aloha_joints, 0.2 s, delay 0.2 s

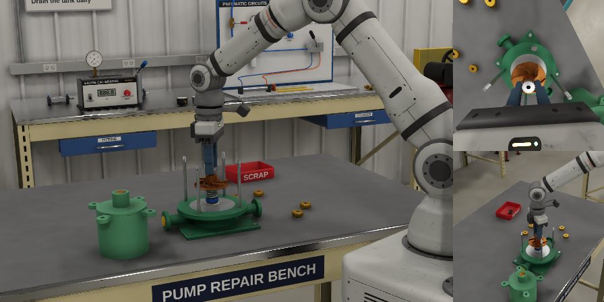R joints -12 34 90 0 57 155, 629 121 147, -1 0 -100, -61 79 0, 27. Torso joints 569. Camera -557 1069 544, 74 -63 -23, -65 -76 -2
[-0.212, 0.598, 1.567, -0.003, 0.987, 2.702, 0.24, 0.569]

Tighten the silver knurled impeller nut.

[-0.211, 0.594, 1.574, -0.002, 0.972, 2.788, 0.38, 0.569]
